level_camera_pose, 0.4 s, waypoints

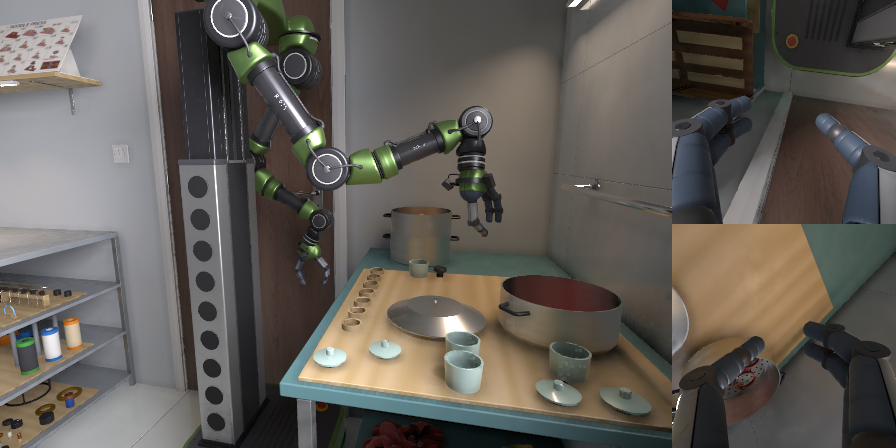R 366 163 889, 43 87 24, 63 -48 62, 38, tips 0 -28 145, 12 27 146, -12 27 147. L -89 452 1330, 14 99 -3, -96 15 23, 64, tips 0 41 145, 12 -40 146, -12 -40 146. Base. Camera 1163, 0 18 98, 100 1 0
R592541472543587524563452562038t500500500i500500500m500500500 L478613582514599497404515523064t500500500i500500500m500500500 B500500500

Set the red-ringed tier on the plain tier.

R588547449558581502580442512038i500499500 L478613582514599497404515523063t500499500
